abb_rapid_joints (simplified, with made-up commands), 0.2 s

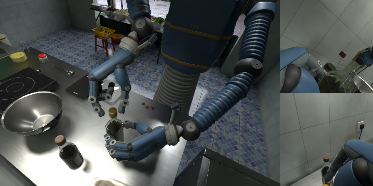R joints 120 8 35 83 -109 -44 151, 921 -105 296, 41 36 -84, 65 -76 -1, 26, tips 26 39 198, 28 112 200, 11 70 120, -19 65 106. L joints 63 9 101 35 -20 -28 -22, 920 -92 144, -6 -94 -34, -100 7 0, 55, tips 27 -36 197, 36 -117 200, 7 -118 199, -22 -116 194. Torso joints 462. Camera 1167 118 708, -64 -30 -71, -48 88 7
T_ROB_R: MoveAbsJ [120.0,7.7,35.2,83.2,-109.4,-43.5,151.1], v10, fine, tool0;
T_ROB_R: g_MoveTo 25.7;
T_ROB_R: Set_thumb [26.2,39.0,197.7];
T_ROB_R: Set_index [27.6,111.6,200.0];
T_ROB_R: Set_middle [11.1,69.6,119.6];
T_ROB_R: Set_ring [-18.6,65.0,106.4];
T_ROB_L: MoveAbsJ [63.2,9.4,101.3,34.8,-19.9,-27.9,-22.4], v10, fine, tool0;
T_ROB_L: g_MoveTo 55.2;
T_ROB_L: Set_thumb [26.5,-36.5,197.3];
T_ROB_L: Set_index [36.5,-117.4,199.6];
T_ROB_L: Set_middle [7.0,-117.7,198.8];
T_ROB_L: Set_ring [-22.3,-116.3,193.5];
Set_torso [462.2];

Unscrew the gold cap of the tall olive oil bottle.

T_ROB_R: MoveAbsJ [116.7,-1.7,37.1,73.2,-95.5,-62.1,159.1], v200, fine, tool0;
T_ROB_R: g_MoveTo 25.8;
T_ROB_R: Set_thumb [25.7,39.3,197.7];
T_ROB_R: Set_index [26.7,110.9,199.9];
T_ROB_R: Set_middle [11.1,69.7,119.3];
T_ROB_R: Set_ring [-18.6,65.2,105.8];
T_ROB_L: MoveAbsJ [63.2,9.5,101.2,35.0,-19.9,-27.7,-22.2], v10, fine, tool0;
T_ROB_L: g_MoveTo 40.5;
T_ROB_L: Set_thumb [28.0,-70.8,188.3];
T_ROB_L: Set_index [36.2,-95.1,195.2];
T_ROB_L: Set_middle [7.4,-108.3,196.5];
T_ROB_L: Set_ring [-21.7,-112.7,192.8];
